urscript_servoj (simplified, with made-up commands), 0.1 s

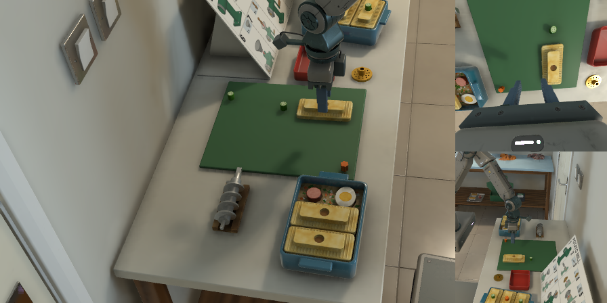R joints -7 26 -22 119 15 39 -29, 483 -84 107, 0 0 -100, 8 -100 0, 41. Torso joints 524. Base. Camera 245 924 1047, 30 -63 -72, -94 -31 -13
servoj([-0.1186, 0.4460, -0.3799, 2.0688, 0.2638, 0.6770, -0.5124])
rq_move(160)
set_torso([0.524])
set_base([0.000, 0.000, 0.0000])

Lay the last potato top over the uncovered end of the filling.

servoj([-0.0268, 0.5296, -0.3870, 2.0132, 0.3178, 0.6604, -0.6473])
set_base([0.000, 0.000, -0.0003])
